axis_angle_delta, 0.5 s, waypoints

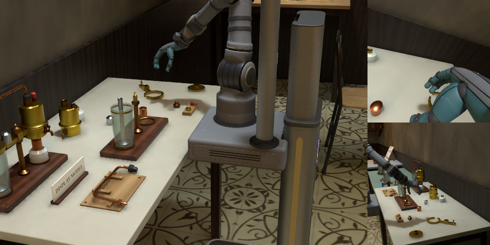R 398 -229 171, 19 36 -91, 88 -48 0, 51, tips 13 8 104, 20 71 105, 6 70 105. Base. Camera -230 1491 733, 28 -87 -40, -96 -29 -3

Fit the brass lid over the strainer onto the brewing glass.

position: -6.5 -19.8 -5.9; rotation: -0.12 0.13 -0.98 37.4; gripper: 5.1; thumb: 0.0 0.0 0.0; index: 0.0 0.0 0.0; middle: 0.0 0.0 0.0
base: 0.0 0.0 0.0
